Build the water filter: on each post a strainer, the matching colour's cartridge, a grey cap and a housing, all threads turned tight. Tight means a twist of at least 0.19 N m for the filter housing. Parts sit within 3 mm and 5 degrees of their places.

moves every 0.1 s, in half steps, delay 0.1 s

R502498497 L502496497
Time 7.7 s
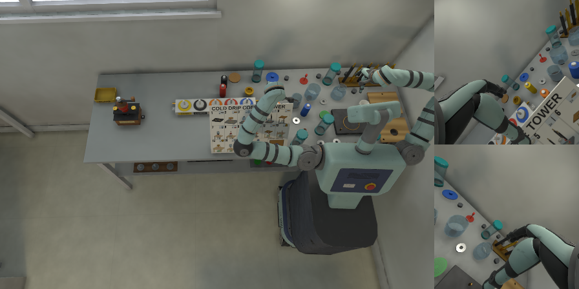C567 R668783448500600500504500600081t513490603i518589604m503590605e741750413 L557778426500600500496500400081t513510603i518411604m503410605e525789365

hold
R503498499 L501498498
Re501498503 Le499494494
R501498498
Re501492503 Le498488489
Re501490503 Le497486486
Re502486501 Le497482483
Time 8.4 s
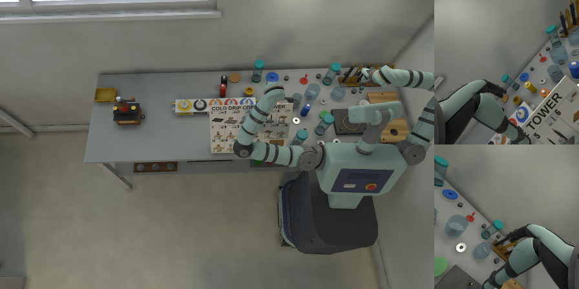C567 R668783448500600500504500600081t513490603i518589604m503590605e741749413 L557779426500600500496500400081t513510603i518411604m503410605e524788363

R504502498e502488501 Le497484483
Re502486501 Le498480482
Re502484501 L503500499e497478479
Re500480500 Le497476479
R501500498e500480500 Le497474479
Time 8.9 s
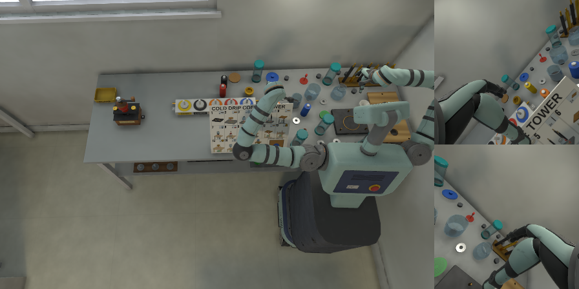C567 R668783448500600500504500600081t513490603i518589604m503590605e742744412 L557779426500600500496500400081t513510603i518411604m503410605e523783358

Re500480500 Le498472477
Re498478499 Le498470477
Re498478499 Le498468477
Re498478499 Le497468479
Re498478499 Le497468479
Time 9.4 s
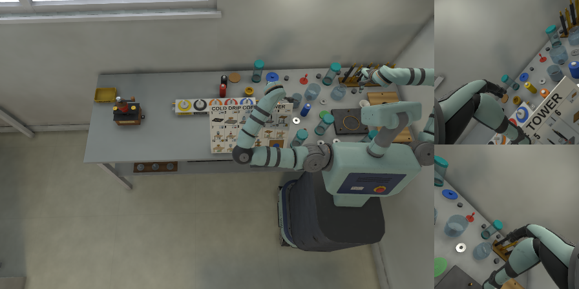C567 R668783448500600500504500600081t513490603i518589604m503590605e741737411 L557779426500600500496500400081t513510603i518411604m503410605e522775351

Re497476498 L502496497e498464477
Re497478498 Le499464480
Re497480498 Le499466483
Re497482498 Le500468486
Re497484498 Le499472487
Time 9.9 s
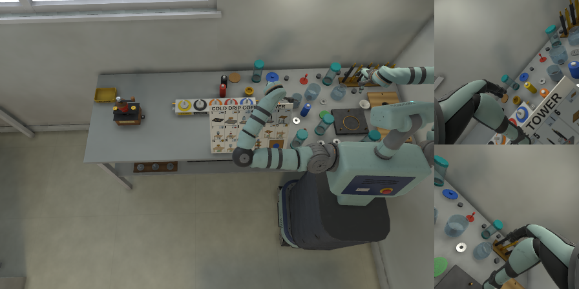C567 R668783448500600500504500600081t513490603i518589604m503590605e741730410 L557779426500600500496500400081t513510603i518411604m503410605e522766345

Re497486498 Le497474491
R502496497e497482498 Le498470489
Re495480497 Le499462487
Re496484499 Le500466488
Re496486499 Le498468492
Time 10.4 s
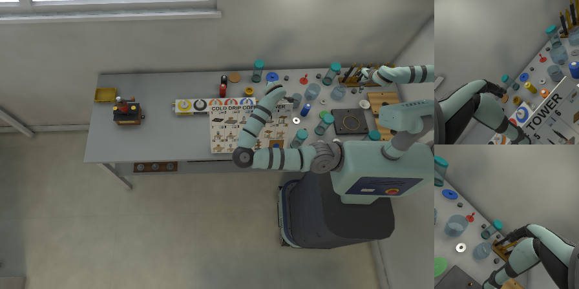C567 R668783448500600500504500600081t513490603i518589604m503590605e740724409 L557779426500600500497500400081t513510603i518411604m503410605e522757341

R503496499e495482497 Le498460492
Re494482498 Le499462490
Re494484498 L502496497e498466492
Re494482498 L502494497e500462493
Re494484498 Le499464494
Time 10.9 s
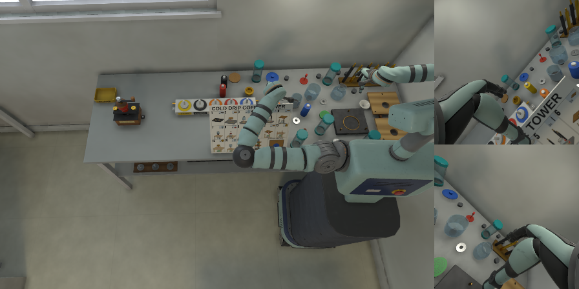C567 R668783448500600500504500600081t513490603i518589604m503590605e738720409 L557779426500600500496500400081t513510603i518411604m503410605e522748338

Re496486499 Le499468497
Re496484499 Le499464497
R502496497e493484500 Le499464497
Re496486499 Le498472499
Re496490499 Le498480499
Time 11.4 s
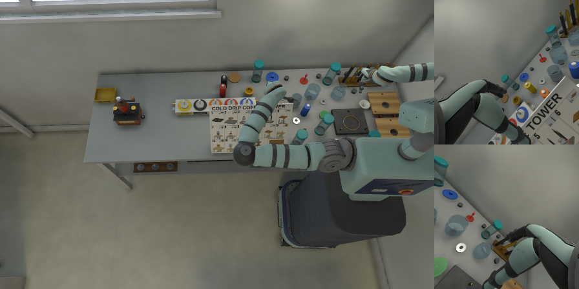C567 R668783448500600500504500600081t513490603i518589604m503590605e737715408 L557779426500600500496500400081t513510603i518411604m503410605e521738337

Re497492501 L501494498e500488500
Re497494501 Le502492501
Re498494499 Le502486501
R502494497e497490498 Le500484500
L503494495
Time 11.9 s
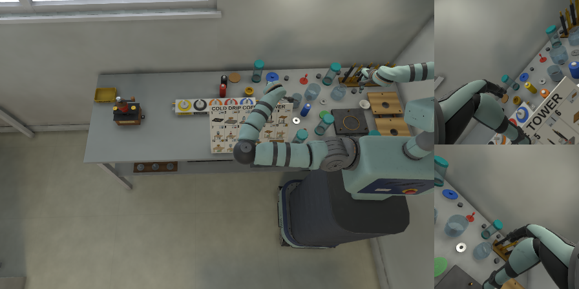C567 R668783448500600500504500600081t513490603i518589604m503590605e736712408 L557779426500600499497499400081t513510603i518411604m503410605e522733337

Re497500501 Le500500500
hold
hold
hold
hold
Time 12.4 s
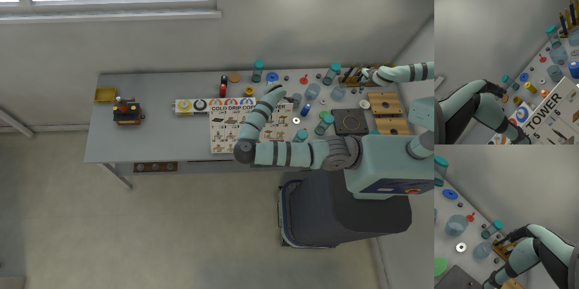C567 R668783448500600500504500600081t513490603i518589604m503590605e735711408 L557779426500600500497500400081t513510603i518411604m503410605e522732337

hold
R501496496499500502500
R497500493495502504500
R493506488490504508500e499508502
R488512482486506515500e499510502
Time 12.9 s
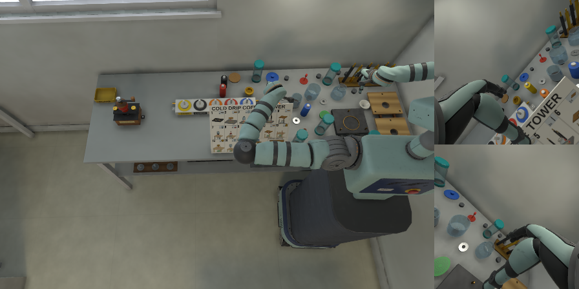C567 R667784447498600497505503600081t513490603i518589604m503590605e736712408 L557778426500600500497500400081t513510603i518411604m503410605e522732337

R480518475479510522500e502514501
R473520468471512526500e502514501
R465518463465516532500e502518501
R457514460460520539500e504524501
R450508460457524544500e507530500
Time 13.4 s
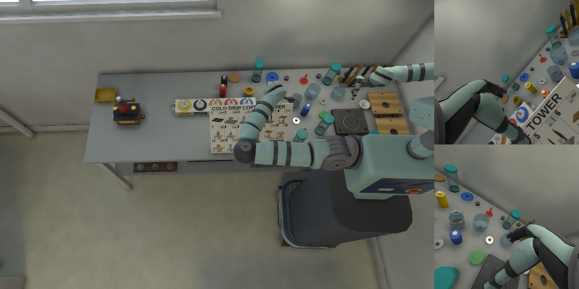C567 R658789438472592473512531594081t513490603i518589604m503590605e736716408 L557778426500600500497500400081t513510603i518411604m503410605e522732337

R443500460451530549500e507534500
R438488467445538555500e504536501
R435472479443546558500e506538499
R434460495438552562500e507542497
R440448515434558564500e509546494
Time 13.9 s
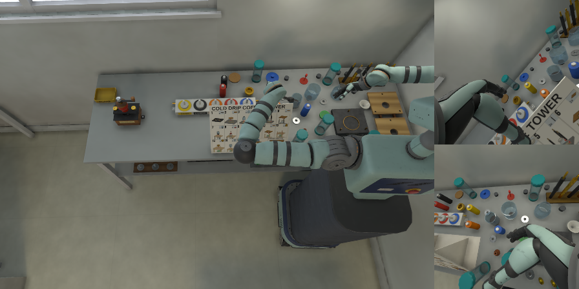C567 R639785430422545457512579560081t513490603i518589604m503590605e737725408 L557778426500600500497500400081t513510603i518411604m503410605e522732337

R453442539431566565500e507548493
R469444566427574567500e508548491
R491452590423582567500e507552490
R519468610421586563500e508552488
R547492622418590559500e507552486
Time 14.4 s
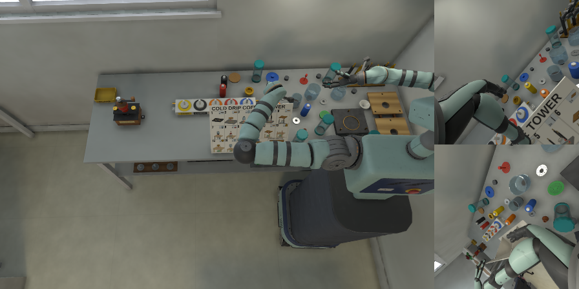C567 R629769450405474518473596498081t513490603i518589604m503590605e738737406 L557778426500600500497500400081t513510603i518411604m503410605e522732337

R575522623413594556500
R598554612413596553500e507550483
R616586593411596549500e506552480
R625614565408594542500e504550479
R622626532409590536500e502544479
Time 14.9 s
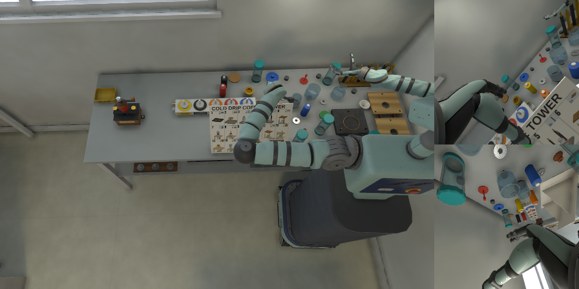C567 R656785483475495597418555482081t513490603i518589604m503590605e740751402 L557778426500600500497500400081t513510603i518411604m503410605e522732337

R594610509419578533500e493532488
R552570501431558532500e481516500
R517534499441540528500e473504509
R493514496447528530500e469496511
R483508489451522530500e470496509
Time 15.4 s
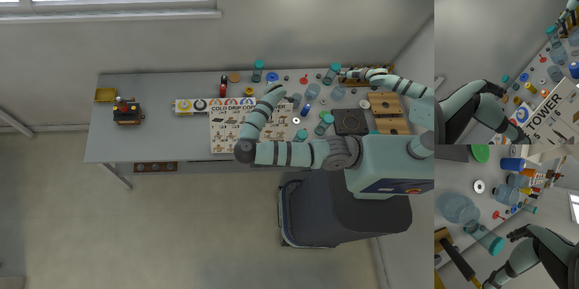C567 R674809485520560578403523507081t513490603i518589604m503590605e738758400 L557778426500600500497500400081t513510603i518411604m503410605e522732337

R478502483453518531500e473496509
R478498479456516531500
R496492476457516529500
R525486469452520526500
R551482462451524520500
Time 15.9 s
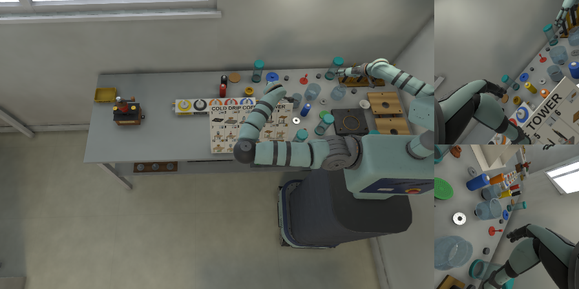C567 R669810480510589545402502518081t513490603i518589604m503590605e733757402 L557778426500600500497500400081t513510603i518411604m503410605e522732337

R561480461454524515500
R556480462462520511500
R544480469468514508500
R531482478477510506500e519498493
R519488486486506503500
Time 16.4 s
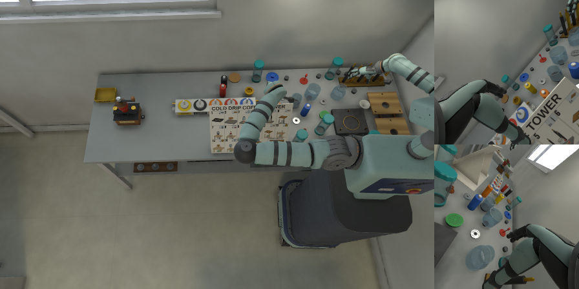C567 R683806469501600504407499538081t513490603i518589604m503590605e744753400 L557778426500600500497500400081t513510603i518411604m503410605e522732337

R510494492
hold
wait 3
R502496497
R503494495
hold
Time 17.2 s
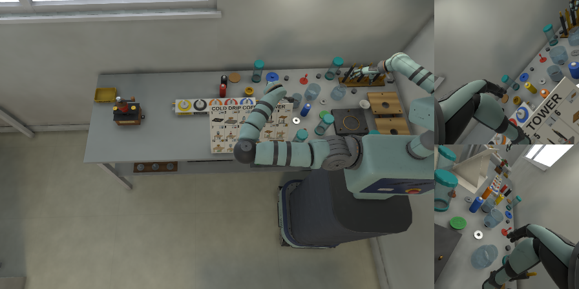C567 R685805467500600500408500540081t513490603i518589604m503590605e745753399 L557778426500600500497500400081t513510603i518411604m503410605e522732337

hold
hold
B497503494
B490509479
B483517461
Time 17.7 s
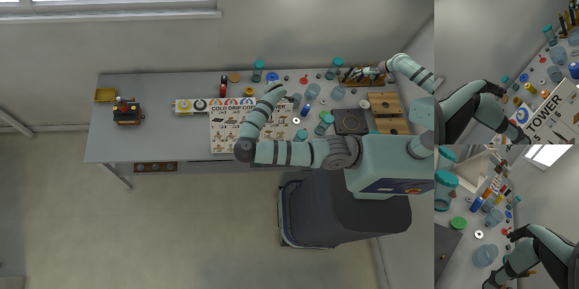C567 R686805467500600500408500540081t513490603i518589604m503590605e746753398 L557778426500600499496499400081t513510603i518411604m503410605e521732337

B477524448
B473527441
B473527440
B476525445
B481520457
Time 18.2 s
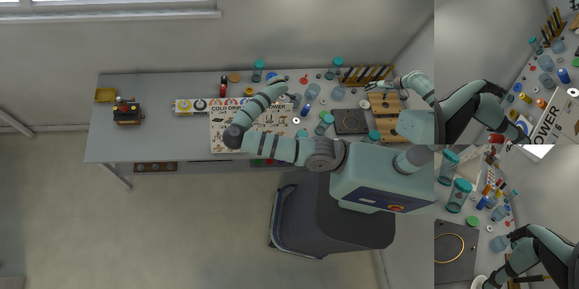C567 R699804443500600500419500559081t513490603i518589604m503590605e745753367 L565778432500600500474500403081t513510603i518411604m503410605e512732352

B488512473
L509498504
hold
hold
hold
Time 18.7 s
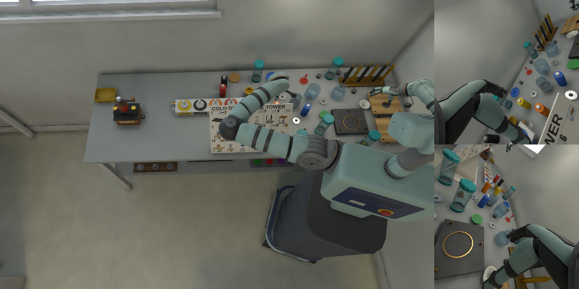C567 R703805437500600500423500564081t513490603i518589604m503590605e741753354 L569778435500600500468500405081t513510603i518411604m503410605e509732360

hold
hold
hold
hold
hold
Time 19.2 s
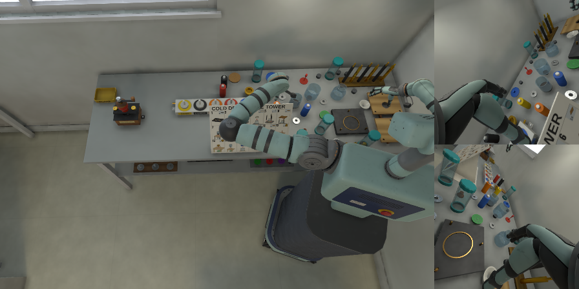C567 R702804437500600500423500564081t513490603i518589604m503590605e742753354 L568778434500600500468500405081t513510603i518411604m503410605e509732359

hold
L535498501500506500500t500497501i500503501m500504500
L570498503500512500500t500491501i500509501m500509500
L598500504500514500500t500488501i500511501m500512500e534536572
L617502505501518498500t500488500i500511500m500512500e551568583
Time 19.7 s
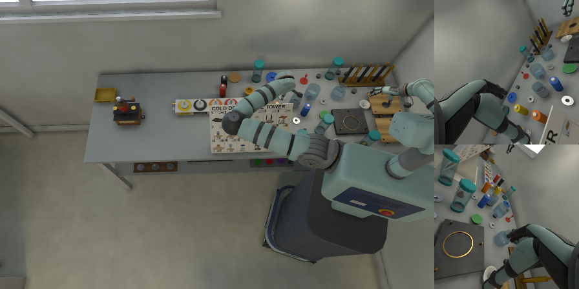C567 R703804437500600500423500564081t513490603i518589604m503590605e741753354 L576779435500600499464499407080t513507604i518415605m503414605e511731365

L626504497501520498500t500497500i500501500m500501500e562572584
L627508488500520500500t500499500i500501500m500501500e572568580
L624514476500520500500t500497500i500501500m500501500e578564570
L620520466501520498500t500490500i500506500m500504500
L616526459501520498500t500499500i500501500m500502500
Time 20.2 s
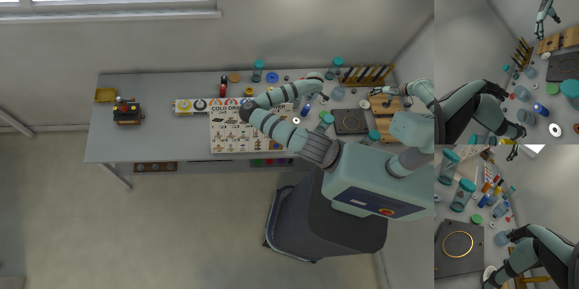C567 R703805437500600500423500564081t513490603i518589604m503590605e742753354 L613783433499600499446499416060t513496605i518424606m503424605e529750387

L609532450501520498500t500498500i500501500m500501500
L601542444501520498500t500503500m500501500
L593552439499520497500
L585562436498520499500
L577570433500520500500
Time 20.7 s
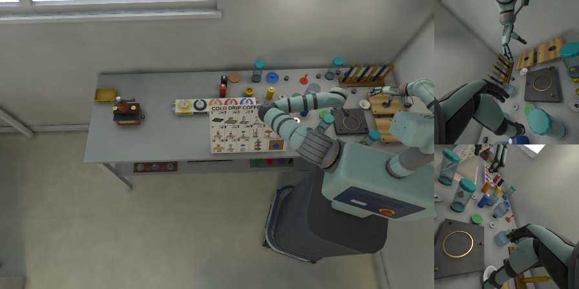C567 R703805437500600500423500564081t513490603i518589604m503590605e742753354 L642795418499600500431499428056t513495605i518426606m504426605e551765396

L565580437501520498500
L553592441501520498500
L543602449499520497500
L532606459498520499500
L520604473500518500500
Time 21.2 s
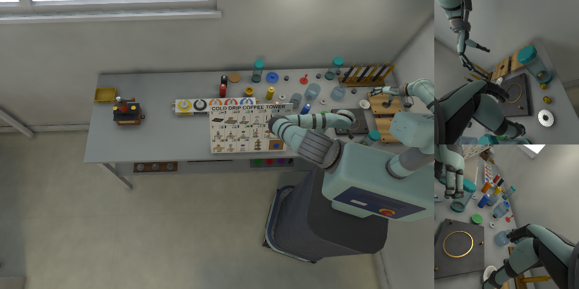C567 R703805437500600500423500564081t513490603i518589604m503590605e742753354 L658821403500600500418500443057t513495605i518426606m504426605e564781388

L511596483501516498500
L504578491501512498500
L498554496501508498500
L496528499
L498508499500502500500
